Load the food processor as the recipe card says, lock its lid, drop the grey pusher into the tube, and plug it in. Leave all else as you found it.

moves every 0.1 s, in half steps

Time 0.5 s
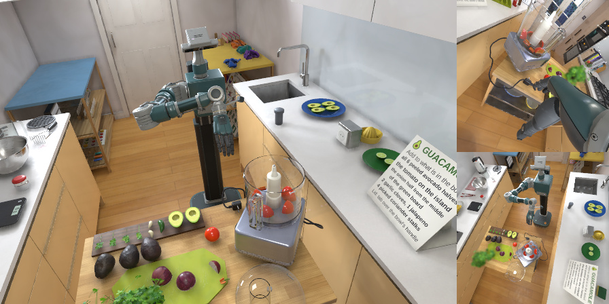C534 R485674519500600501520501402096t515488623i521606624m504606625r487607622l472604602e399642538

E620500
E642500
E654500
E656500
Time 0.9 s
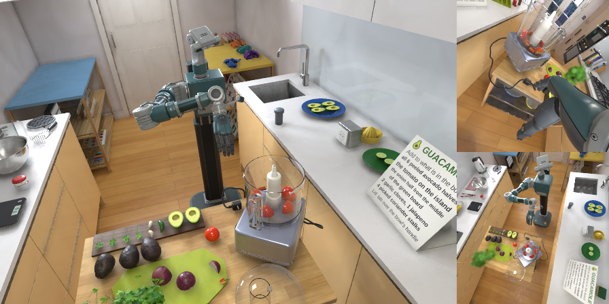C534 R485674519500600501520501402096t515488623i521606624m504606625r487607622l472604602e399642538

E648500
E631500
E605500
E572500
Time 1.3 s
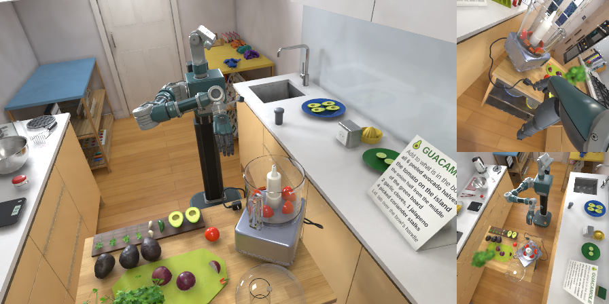C534 R485674519500600501520501402096t515488623i521606624m504606625r487607622l472604602e399642538

hold
hold
hold
hold
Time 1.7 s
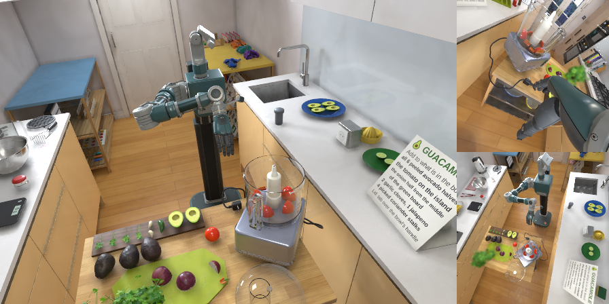C534 R485674519500600501520501402096t515488623i521606624m504606625r487607622l472604602e399642538

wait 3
E496501
E481502
E458505
E430508
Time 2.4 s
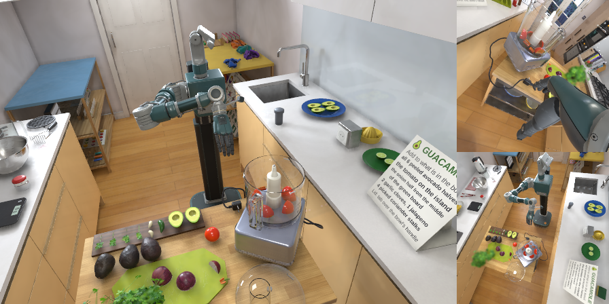C534 R485674519500600501520501402096t515488623i521606624m504606625r487607622l472604602e399642538

E403511
E378513
E357515
E341517
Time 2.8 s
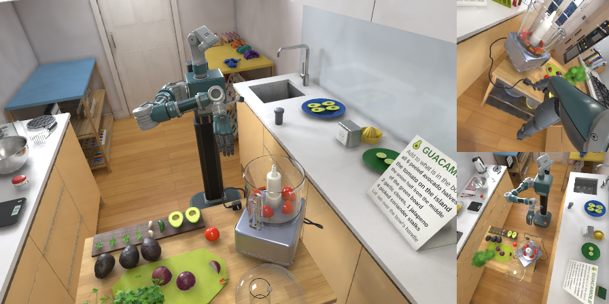C534 R485674519500600501520501402096t515488623i521606624m504606625r487607622l472604602e399642538

E331518
E327519
E328518
E336517
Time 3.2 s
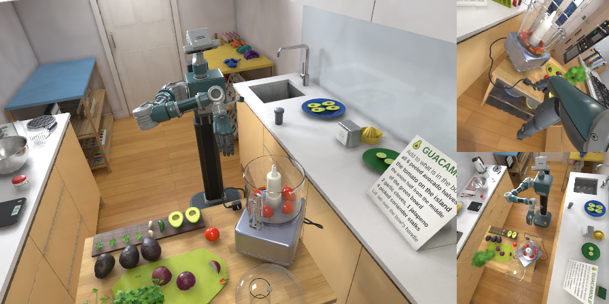C534 R485674519500600501520501402096t515488623i521606624m504606625r487607622l472604602e399642538

E350516
E369514
E393512
E420509
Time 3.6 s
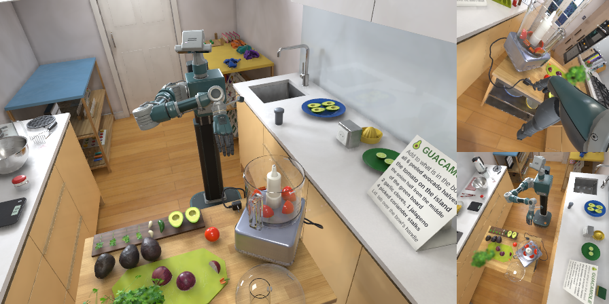C534 R485674519500600501520501402096t515488623i521606624m504606625r487607622l472604602e399642538

E450505
hold
hold
hold
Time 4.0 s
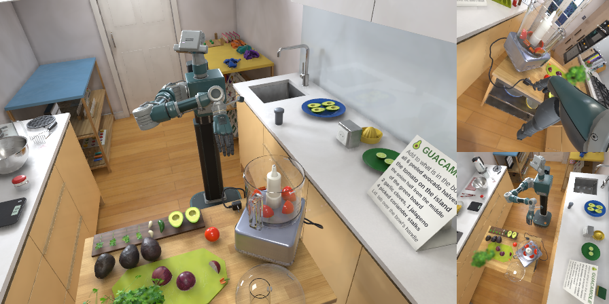C534 R485674519500600501520501402096t515488623i521606624m504606625r487607622l472604602e399642538

hold
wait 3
R502496504
R502488504e500490500
R502476504e500478500
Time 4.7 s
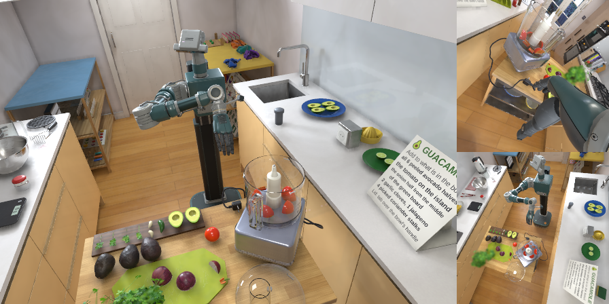C534 R485672519500600501520501402096t515488623i521606624m504606625r487607622l472604602e399641538

R503466503e500468500
R503460503e500462500
R501450502e500456500
R501446502e500452500
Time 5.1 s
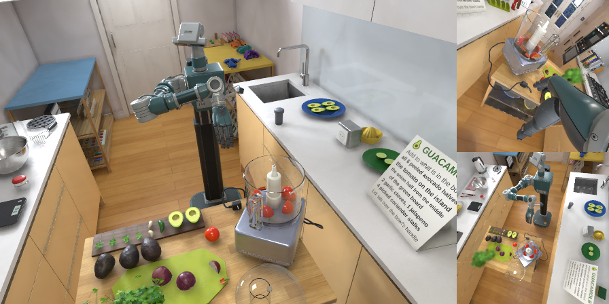C534 R485663519500600501520501402096t515488623i521606624m504606625r487607622l472604602e399633538

R501448502e500454500
R502456504e500456500
R502456504e500456500
R503454503e500456500
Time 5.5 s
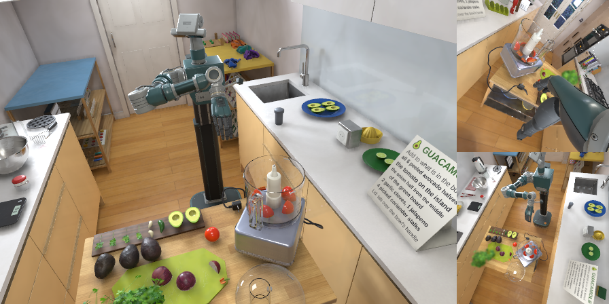C534 R485653519500600501520501402096t515488623i521606624m504606625r487607622l472604602e399623538

R503456503e500458500
R502458504e500460500
R502456504e500458500
R501456502e498458501
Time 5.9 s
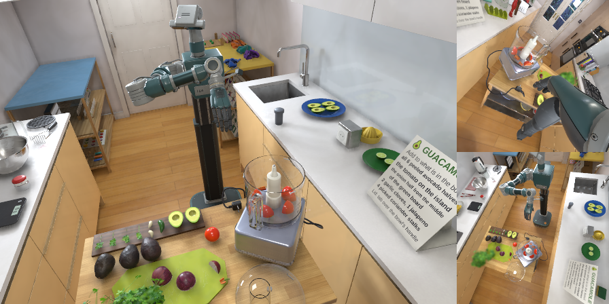C534 R485645519500600501520501402096t515488623i521606624m504606625r487607622l472604602e399613538

R501462502e498464501
R502468504e500470500
R502466504e500470500
R503468503e500470500
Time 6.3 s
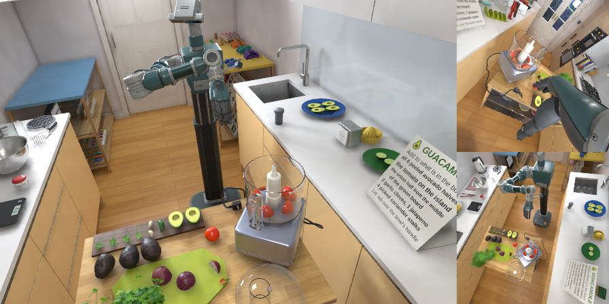C534 R485637519500600501520501402096t515488623i521606624m504606625r487607622l472604602e399606538

R503470503e497472499
R502464504e499466498
R502456504e500456500
R502456504e498456501
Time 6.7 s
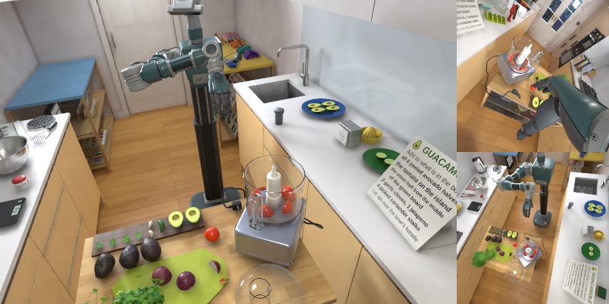C534 R485628519500600501520501402096t515488623i521606624m504606625r487607622l472604602e399598538

R502460504e500462500
R502460504e500464500
R503462501e500464500
R503470503e497468499
